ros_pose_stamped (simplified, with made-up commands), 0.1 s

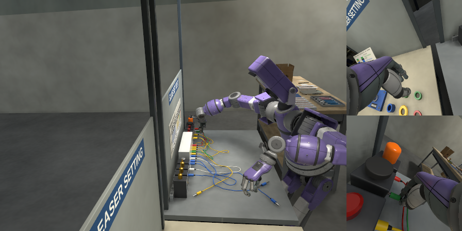R 311 -742 58, 2 -2 -100, -49 -87 1, 1, tips 15 38 124, 23 55 125, 7 53 126, -10 43 56. L 461 350 224, 0 0 -100, -98 -18 0, 26, tips 15 -26 124, 23 -67 126, 6 -68 125, -10 -40 66. Base. Camera 973 1218 899, -20 -93 -32, -97 23 -5
right_pose: {position: {x: 0.3109, y: -0.7419, z: 0.0582}, orientation: {x: 0.967, y: -0.255, z: 0.013, w: 0.007}}
right_gripper: {position: 0.0010}
right_thumb: {thumb_x: 0.0151, thumb_y: 0.0377, thumb_z: 0.1245}
right_index: {index_x: 0.0232, index_y: 0.0548, index_z: 0.1249}
right_middle: {middle_x: 0.0067, middle_y: 0.0525, middle_z: 0.1258}
right_ring: {ring_x: -0.0101, ring_y: 0.0429, ring_z: 0.0557}
left_pose: {position: {x: 0.4610, y: 0.3505, z: 0.2237}, orientation: {x: 0.767, y: -0.642, z: 0.000, w: 0.001}}
left_gripper: {position: 0.0257}
left_thumb: {thumb_x: 0.0148, thumb_y: -0.0265, thumb_z: 0.1245}
left_index: {index_x: 0.0235, index_y: -0.0668, index_z: 0.1255}
left_middle: {middle_x: 0.0058, middle_y: -0.0675, middle_z: 0.1251}
left_ring: {ring_x: -0.0099, ring_y: -0.0402, ring_z: 0.0661}
base: {forward: 0.0000, left: 0.0000, turn_left: 0.000}

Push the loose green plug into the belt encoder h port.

right_pose: {position: {x: 0.3156, y: -0.7435, z: 0.0581}, orientation: {x: 0.967, y: -0.255, z: 0.013, w: 0.007}}
right_gripper: {position: 0.0000}
right_thumb: {thumb_x: 0.0167, thumb_y: 0.0534, thumb_z: 0.1191}
right_index: {index_x: 0.0222, index_y: 0.0490, index_z: 0.1228}
right_middle: {middle_x: 0.0057, middle_y: 0.0439, middle_z: 0.1217}
right_ring: {ring_x: -0.0101, ring_y: 0.0421, ring_z: 0.0563}
left_pose: {position: {x: 0.4610, y: 0.3503, z: 0.2237}, orientation: {x: 0.767, y: -0.642, z: 0.000, w: 0.001}}
left_gripper: {position: 0.0253}
left_thumb: {thumb_x: 0.0149, thumb_y: -0.0264, thumb_z: 0.1245}
left_index: {index_x: 0.0240, index_y: -0.0673, index_z: 0.1255}
left_middle: {middle_x: 0.0058, middle_y: -0.0676, middle_z: 0.1251}
left_ring: {ring_x: -0.0099, ring_y: -0.0401, ring_z: 0.0662}
base: {forward: 0.0001, left: 0.0000, turn_left: 0.000}
